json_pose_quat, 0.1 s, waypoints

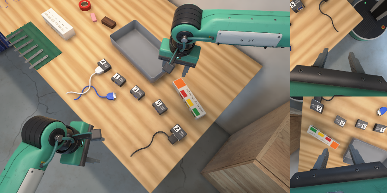R 632 -310 218, 0 0 -100, 83 55 -1, 56. L 598 37 155, -26 -29 -92, -67 74 -4, 56. Camera 427 7 799, 30 -28 -91, -65 -76 2
{"right": {"position": [0.632, -0.310, 0.218], "rotation": [0.001, -0.472, -0.882, 0.003], "gripper": 0.056}, "left": {"position": [0.598, 0.037, 0.155], "rotation": [0.177, 0.349, -0.916, 0.091], "gripper": 0.056}}

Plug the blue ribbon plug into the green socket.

{"right": {"position": [0.657, -0.281, 0.201], "rotation": [0.000, -0.547, -0.837, -0.001]}, "left": {"position": [0.603, 0.051, 0.138], "rotation": [0.205, 0.403, -0.885, 0.107]}}
